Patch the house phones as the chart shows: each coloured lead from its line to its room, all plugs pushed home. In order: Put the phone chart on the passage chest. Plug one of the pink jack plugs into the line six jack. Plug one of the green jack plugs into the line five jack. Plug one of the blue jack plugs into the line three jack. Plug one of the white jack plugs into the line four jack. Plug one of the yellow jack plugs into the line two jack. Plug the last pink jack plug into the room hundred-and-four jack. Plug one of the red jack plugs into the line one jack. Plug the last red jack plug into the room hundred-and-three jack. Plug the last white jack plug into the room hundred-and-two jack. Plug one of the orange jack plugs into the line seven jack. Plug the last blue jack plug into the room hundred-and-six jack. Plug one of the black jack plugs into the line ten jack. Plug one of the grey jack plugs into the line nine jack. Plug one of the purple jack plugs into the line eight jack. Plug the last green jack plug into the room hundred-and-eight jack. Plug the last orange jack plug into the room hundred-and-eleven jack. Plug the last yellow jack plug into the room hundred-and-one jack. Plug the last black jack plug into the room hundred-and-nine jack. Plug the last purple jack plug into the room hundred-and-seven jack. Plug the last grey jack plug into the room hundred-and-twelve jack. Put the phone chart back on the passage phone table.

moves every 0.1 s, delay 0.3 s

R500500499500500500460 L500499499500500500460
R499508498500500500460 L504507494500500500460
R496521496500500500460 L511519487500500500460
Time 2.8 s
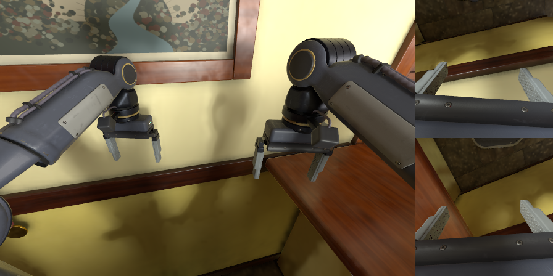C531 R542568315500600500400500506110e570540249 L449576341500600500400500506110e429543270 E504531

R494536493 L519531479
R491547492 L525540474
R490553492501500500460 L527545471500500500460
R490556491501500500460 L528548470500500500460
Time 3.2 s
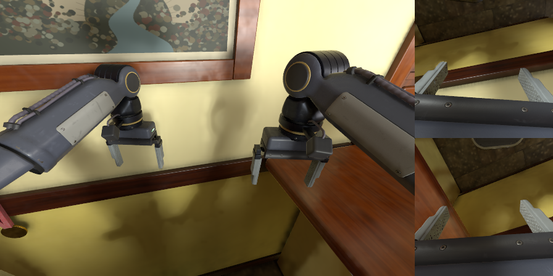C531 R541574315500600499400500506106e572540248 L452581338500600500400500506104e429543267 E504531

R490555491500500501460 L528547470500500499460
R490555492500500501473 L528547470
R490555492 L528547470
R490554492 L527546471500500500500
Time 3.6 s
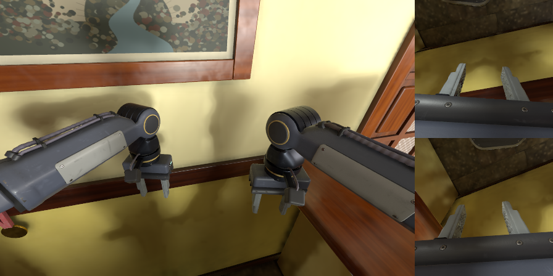C531 R536599311500600500400500506042e576542244 L465603325500600500400500506040e425542258 E504531

R492547492 L524541474
R494536494 L518531480
R496522496 L512520486
R498509497
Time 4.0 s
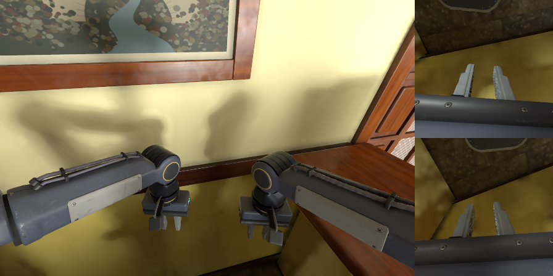C531 R532621308500600500400500507029e574541246 L476622314499600500400499506028e426542258 E504531

hold
L500499499
hold
hold
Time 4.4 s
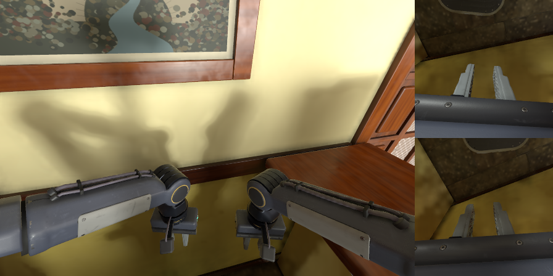C531 R531627307500600500400500507029e573541248 L479627311500600500400500506028e426542259 E504531

L500499499
hold
R499499499 L500499498
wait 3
R500499499 L500499500
R500495499e499496499 L500495500e500496500
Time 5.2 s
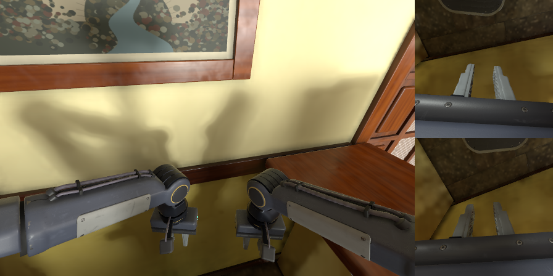C531 R531627307500600500400500506029e573541248 L479627310500600500400500506028e426542259 E504531

R500489499e499489499 L500489499e500490500
R500482499e499482500 L500482498e500482500
R501477499e500478500 L500477499e500478499
R500472499e501477499 L500472499e499477498
R500472499e501478499 L500472499e499478498
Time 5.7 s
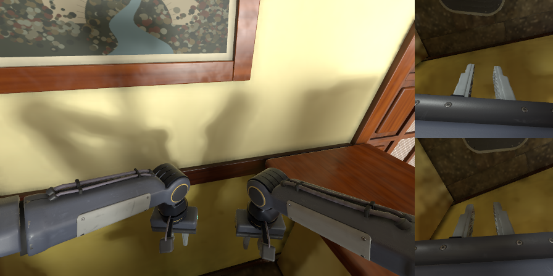C531 R531627307500600500400500506029e573541247 L479627311500600500400500506028e426542259 E504531

R500476499e501479500 L500476499e499479499
R500478499e500479500 L500478499e500479500
R500480499e499479500 L500480499e500479500
R500479499e499479500 L500479499e500479500
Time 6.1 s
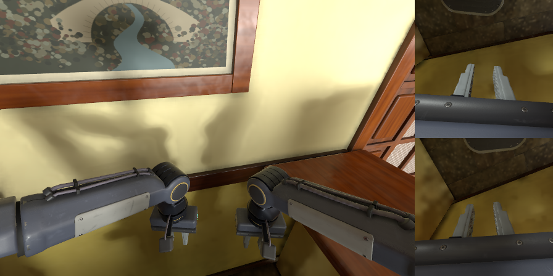C531 R531625307500600500400500506029e573541247 L479625311500600500400500506028e426542258 E504531

R500480499e500479501 L500479499e500479500
R500478499e500478501 L500478499e500478500
R500478499e500478500 L500478499e500478500
R500479499e500478500 L500479499e500478500
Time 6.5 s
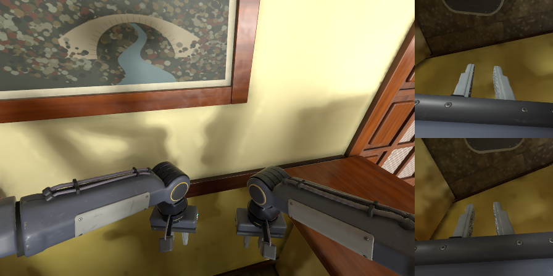C531 R531625307500600500400500506029e573541247 L479625310500600500400500506028e426542258 E504531

R500479499e500478500 L500479499e500479500
R500479499e499478500 L500479499e500478500
R500482499e499478501 L500482499e500478501
R500489499e498483502 L500489499e501483502
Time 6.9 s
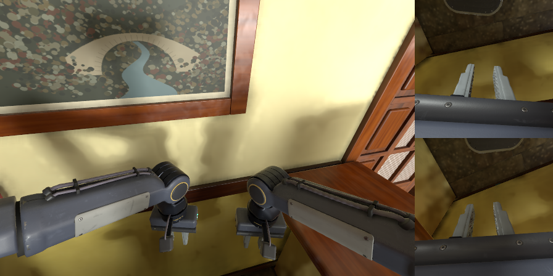C531 R531626308500600500400500507029e573540247 L479626311500600500400500506028e426541258 E504531

L500496499
hold
hold
hold
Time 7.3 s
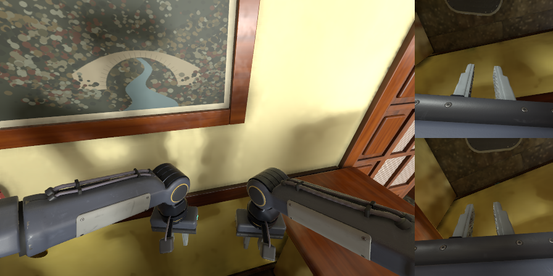C531 R531627308500600500400500507029e572541248 L479627311500600500400500506028e426542259 E504531

hold
B500500499
B499500494
B497501485
B494501476
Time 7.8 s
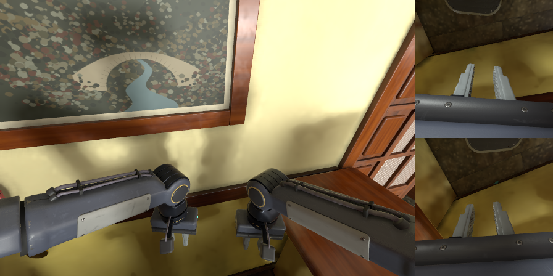C531 R531627308500600500400500506029e573541247 L479627311500600500400500506028e426542259 E504531

B492502467
B490502458
B488503449
R500499499 B487503443
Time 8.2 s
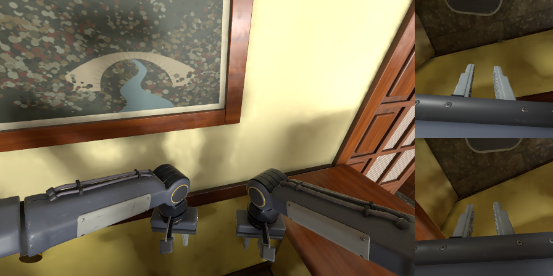C531 R531627307500600500400500507029e573541247 L479627310500600500400500506028e426542259 E504531

B485504436
B484504431
B483505426
B482505420
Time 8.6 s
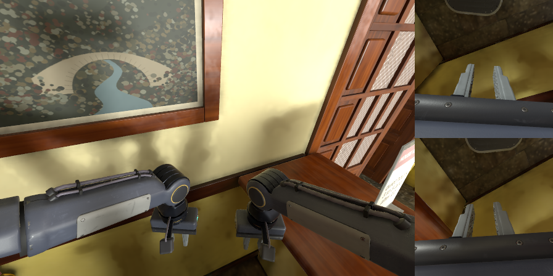C531 R531627307500600500400500506029e573541245 L479627310500600500400500506028e427542260 E504531

B481505417
B481505414
B481506413
B481506414
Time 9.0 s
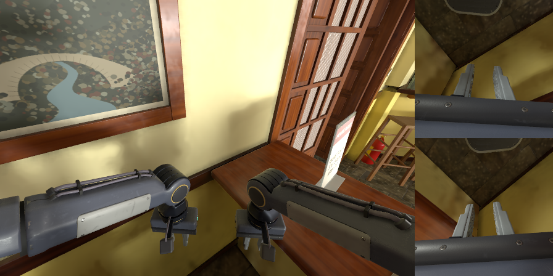C531 R531627307500600500400500506029e573541247 L479627310500600500400500506028e426542259 E504531

B480505415
B481505416
B481505418
B482505422
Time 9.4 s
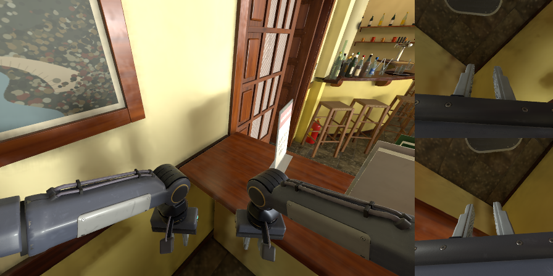C531 R531627308500600500400500506029e573541247 L479627311500600500400500506028e426542259 E504531

B483504427
B484504430
B486504438
B487504445
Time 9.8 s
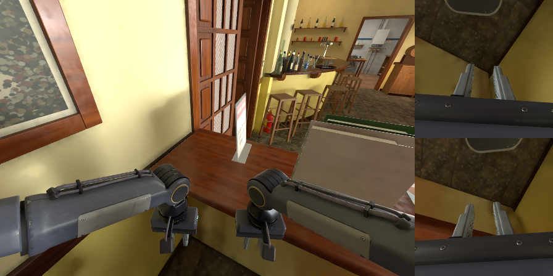C531 R531627308500600500400500507029e573541247 L479627311500600500400500506028e426542259 E504531

B489503453
B491502461
B493501468
B495501478
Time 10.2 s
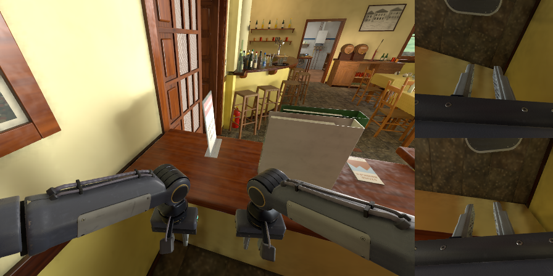C531 R531627308500600500400500506029e573541247 L479627311500600500400500506028e426542259 E504531

B497501487
B499500495
B501499495
B501499490
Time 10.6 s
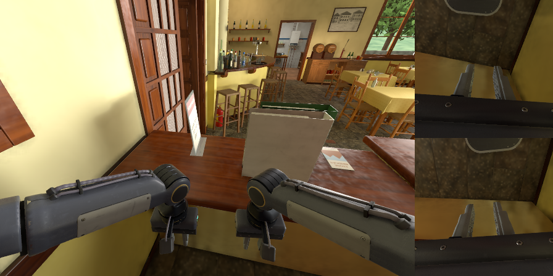C531 R531627308500600500400500506029e573541247 L479627311500600500400500506028e426542259 E504531

B501499483
B501498476
B501498470
B502497464
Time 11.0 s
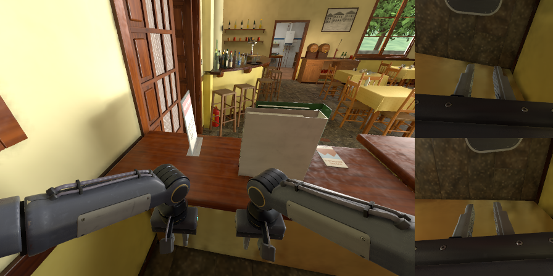C531 R531627307500600500400500506029e573541247 L479627310500600500400500506028e427542259 E504531

B502497458
B503496451
B503496446
B503495440
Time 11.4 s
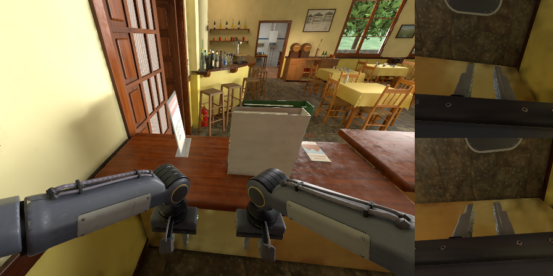C531 R531627308500600500400500506029e573541246 L479627311500600500400500506028e427542260 E504531

B503495436
B503495431
B503495428
B503494423
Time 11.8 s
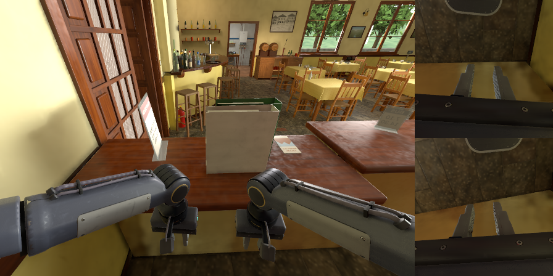C531 R531627308500600500400500507029e574541246 L479627310500600500400500506028e428542261 E504531

B504493419
B504493416
B504493414
B504493414
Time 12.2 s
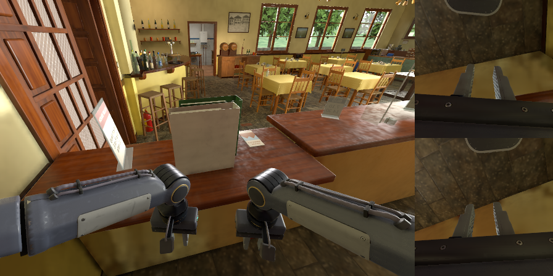C531 R531627308500600500400500507029e573541247 L479627311500600500400500506028e427542259 E504531

B504493413
B504493411
B504493410
B504493409
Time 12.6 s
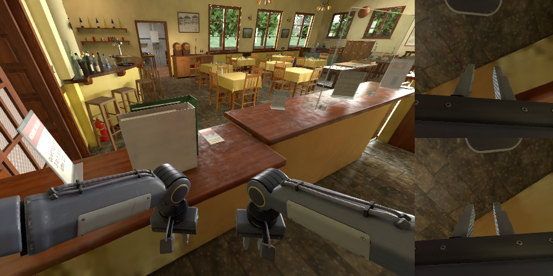C531 R531627308500600500400500506029e573541247 L479627311500600500400500506028e426542259 E504531

B504493412
B504493410
B504493413
B504494416
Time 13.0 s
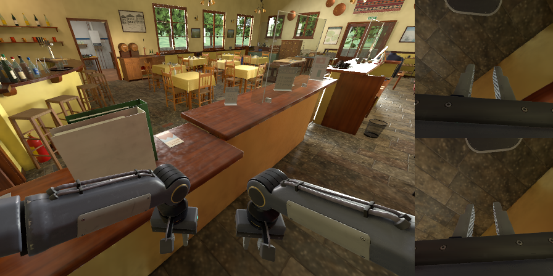C531 R531627308500600500400500506029e574541245 L479627311500600500400500506028e428542262 E504531

B504494418
B503494419
B503493423
B503494426
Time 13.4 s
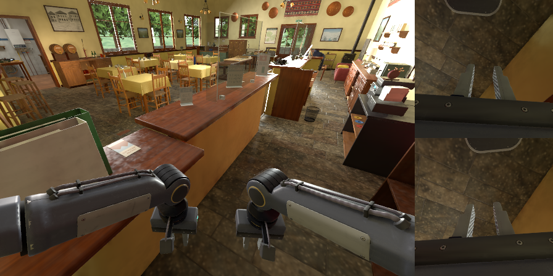C531 R531627308500600500400500506029e573541247 L479627311500600500400500506028e426542259 E504531

B504495431
B503495437
B503495441
B502496446
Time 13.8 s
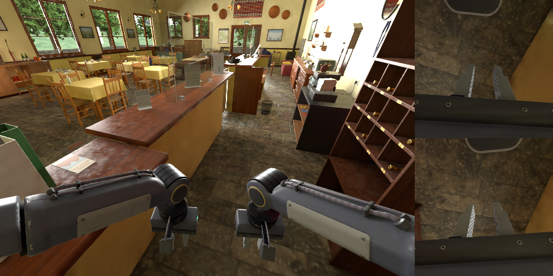C531 R531627308500600500400500506029e573541247 L479627310500600500400500506028e426542259 E504531

B502496450
B502497456
B502497464
B502498469
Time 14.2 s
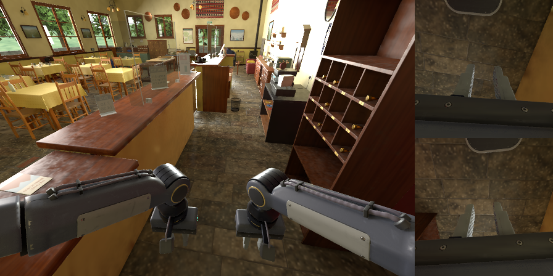C531 R531627308500600500400500506029e573541246 L479627310500600500400500506028e427542260 E504531

B501498477
B501499483
B501499488
hold
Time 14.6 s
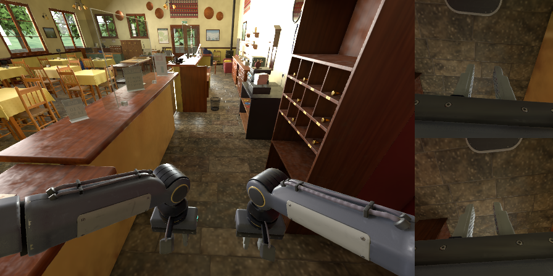C531 R531627308500600500400500506029e573541247 L479627311500600500400500506028e426542259 E504531

hold
hold
hold
B502500500
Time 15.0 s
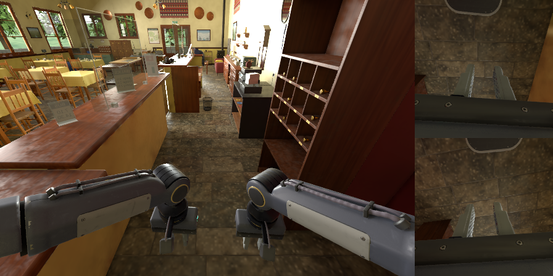C531 R531627308500600500400500506029e573541247 L479627311500600500400500506028e426542259 E504531

B507500500
B512500500
B517501500
B522501500
B527501500
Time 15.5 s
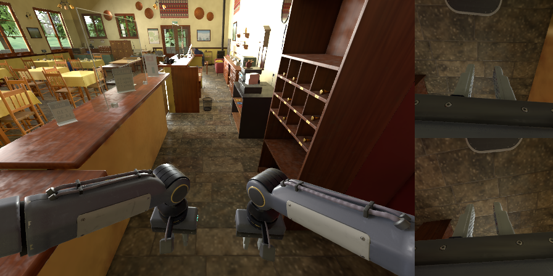C531 R531627308500600500400500506029e573541249 L479627311500600500400500506028e426542261 E504531

B532500500
B536501501
B541501501
B545501501
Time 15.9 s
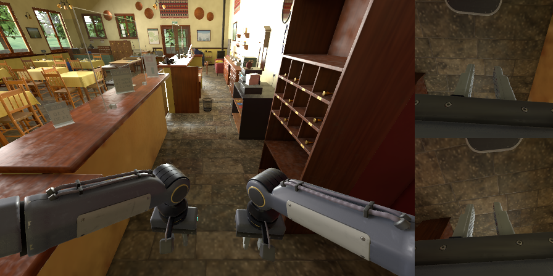C531 R531627308500600500400500506029e573541248 L479627311500600500400500506028e426542259 E504531

B550501500
B553502500
B557502501
B561501501
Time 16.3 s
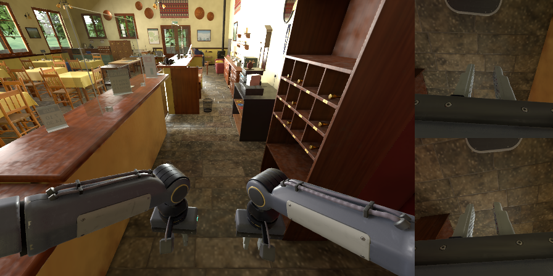C531 R531627308500600500400500506029e573541248 L479627311500600500400500506028e427542260 E504531

B563501501
B566502500
B568502501
B571502501
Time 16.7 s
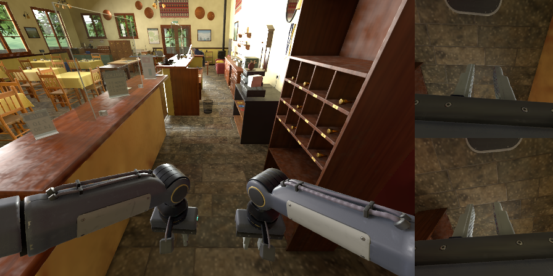C531 R531627308500600500400500506029e573541251 L479627311500600500400500506028e427542262 E504531

B573502501
B576502500
B576502501
B577502501
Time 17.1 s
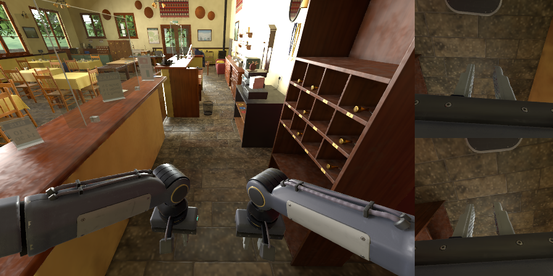C531 R531627308500600500400500506029e573541247 L479627311500600500400500506028e426542259 E504531

B579502501
B580502501
B580502501
B580502501
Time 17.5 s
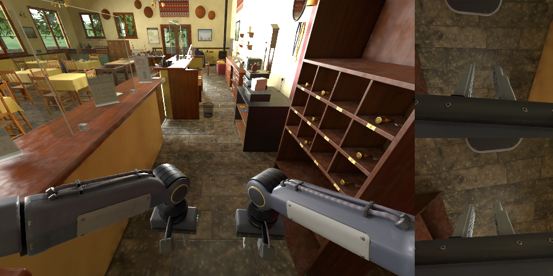C531 R531627308500600500400500506029e573541247 L479627311500600500400500506028e426542259 E504531

B579502501
B579502501
B576502501
B576502501
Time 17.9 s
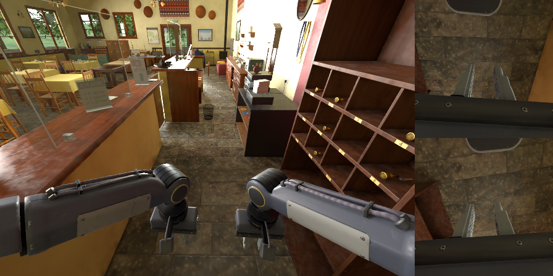C531 R531627308500600500400500506029e573541252 L479627311500600500400500506028e426542263 E504531

B573502500
B571502500
B570502501
B567502501
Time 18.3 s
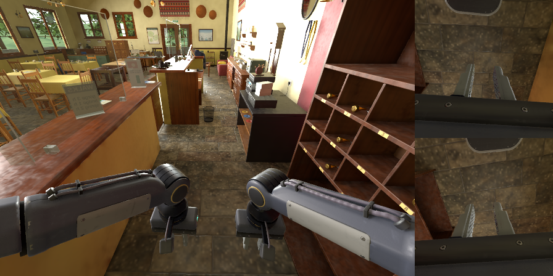C531 R531627307500600500400500506029e573541250 L479627310500600500400500506028e426542262 E504531

B564502501
B560501501
B556501501
B553501500
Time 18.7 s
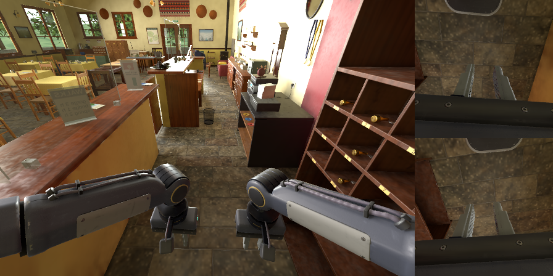C531 R531627307500600500400500506029e573541247 L479627310500600500400500506028e426542259 E504531

B548501500
B545501500
B540501501
B537501501
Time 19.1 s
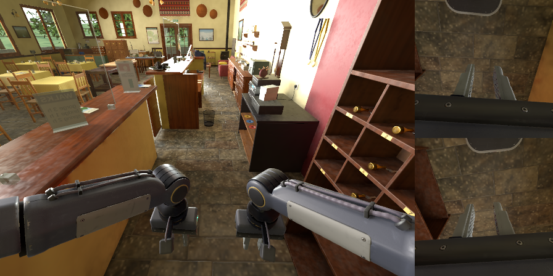C531 R531627307500600500400500506029e573541250 L479627310500600500400500506028e426542261 E504531

B532501501
B527501500
B521501500
B516501500
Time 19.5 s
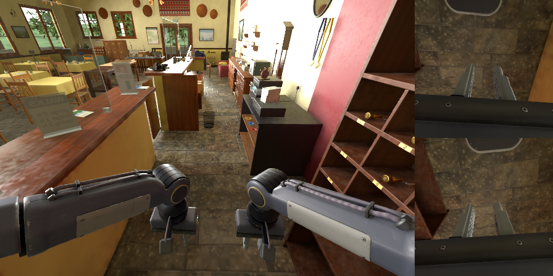C531 R531627307500600500400500506029e573541247 L479627310500600500400500506028e426542258 E504531

B512500500
B506500500
B503500500
B504500500
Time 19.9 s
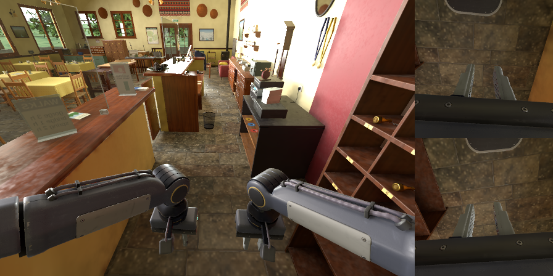C531 R531627307500600500400500506029e573541247 L479627310500600500400500506028e426542258 E504531

B509500500
B514500500
B519501500
B523501500
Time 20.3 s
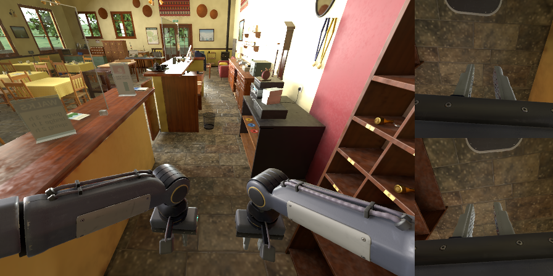C531 R531627308500600500400500506029e573541248 L479627310500600500400500506028e426542259 E504531

B529501500
B533501501
B538501501
B543501500
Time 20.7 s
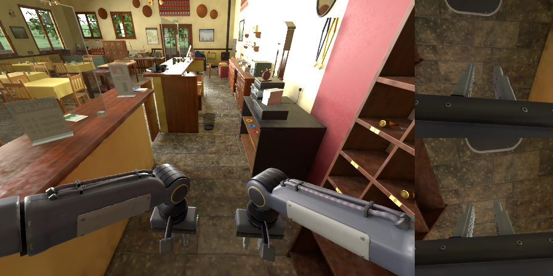C531 R531627308500600500400500507029e573541248 L479627311500600500400500506028e426542259 E504531

B547501500
B551501501
B556501501
B558501500
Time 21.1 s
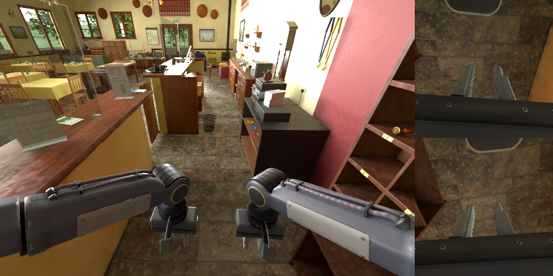C531 R531627308500600500400500506029e573541248 L479627311500600500400500506028e426542259 E504531

B562502500
B564502501
B567502501
B570502501
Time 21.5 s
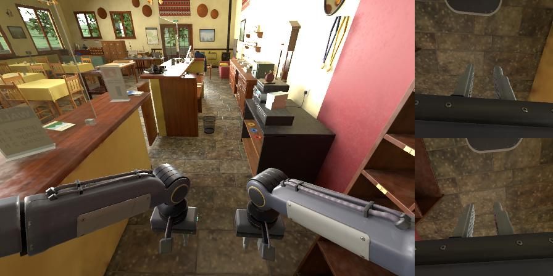C531 R531627308500600500400500506029e573541251 L479627311500600500400500506028e426542262 E504531

B573502500
B576502501
B577502501
B576502501
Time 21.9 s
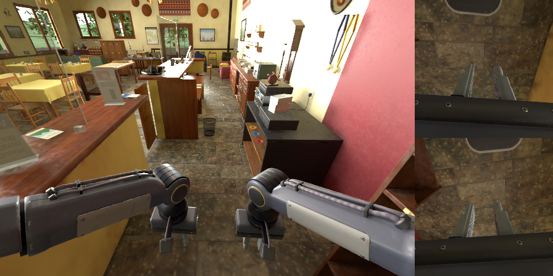C531 R531627308500600500400500506029e573541252 L479627311500600500400500506028e426542263 E504531

B579502500
B578502501
B579502501
B581502501
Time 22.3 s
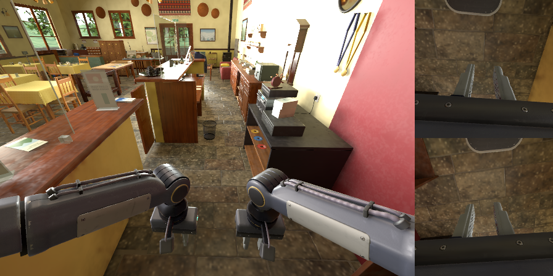C531 R531627308500600500400500506029e573541248 L479627311500600500400500506028e426542259 E504531

B580502500
B577502501
B577502501
B576502501
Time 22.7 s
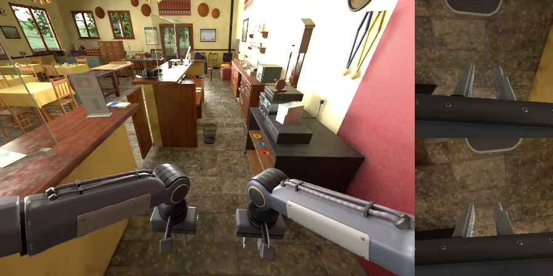C531 R531627308500600500400500506029e573541248 L479627311500600500400500506028e426542259 E504531

B573502500
B572502500
B571502501
B567502501
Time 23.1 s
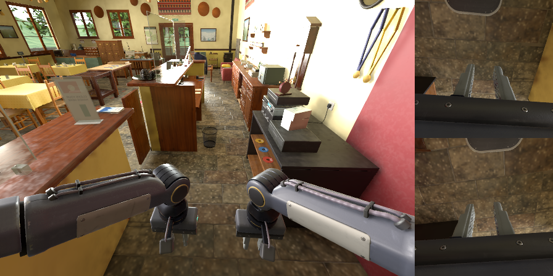C531 R531627307500600500400500506029e573541247 L479627310500600500400500506028e426542259 E504531

B565501501
B561501500
B558501501
B555502500
